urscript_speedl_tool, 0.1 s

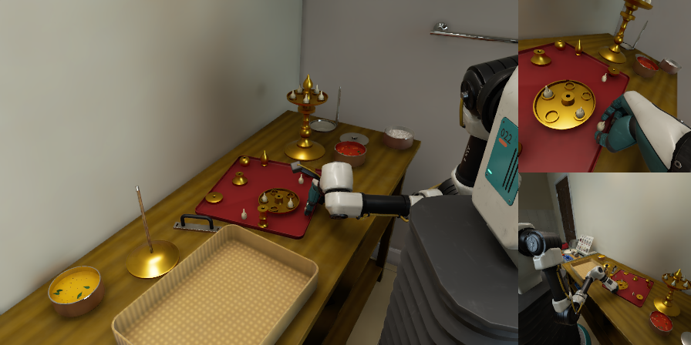R 134 707 911, -30 95 7, 24 0 97, 12, tips 15 27 124, 15 66 126, 7 43 74, -9 40 66, -21 39 60. Base. Camera 728, -1 54 84, 100 2 0

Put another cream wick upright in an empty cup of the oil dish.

speedl(in_tool([0.000, 0.000, 0.000, 0.00, 0.00, 0.00]), a=5)
rq_move(238)
set_thumb([-0.001, 0.061, 0.000])
set_index([0.001, -0.057, 0.000])
set_middle([0.000, 0.000, 0.000])
set_ring([0.000, 0.000, 0.000])
set_little([0.000, 0.000, 0.000])
set_base([0.000, 0.000, 0.00])
